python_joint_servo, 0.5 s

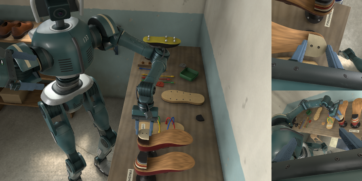R joints 75 82 -26 111 -32 86 -8, 306 -251 1344, 13 86 -50, 89 -32 -33, 110. L joints 70 29 -75 95 -111 79 12, 509 56 962, 19 -24 -95, -77 -64 0, 49. Torso joints 450. Base. Camera 987 -456 1809, -55 53 -65, 69 72 0
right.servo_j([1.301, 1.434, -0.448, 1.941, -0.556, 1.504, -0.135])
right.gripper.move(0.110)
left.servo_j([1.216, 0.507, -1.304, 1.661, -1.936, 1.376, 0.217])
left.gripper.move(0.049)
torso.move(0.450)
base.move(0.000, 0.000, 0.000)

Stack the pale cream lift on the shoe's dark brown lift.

left.servo_j([1.169, 0.504, -1.329, 1.641, -1.979, 1.323, 0.208])
left.gripper.move(0.039)
